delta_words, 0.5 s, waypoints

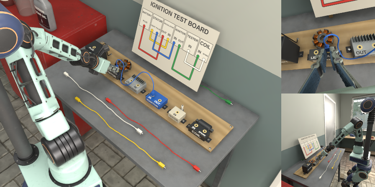R -126 1047 1125, 42 72 55, 81 -2 -59, 12. Base. Camera 1123, 0 74 68, 100 0 0

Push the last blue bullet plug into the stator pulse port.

R right 1 down 13 away 1 tipaway 0 close 12
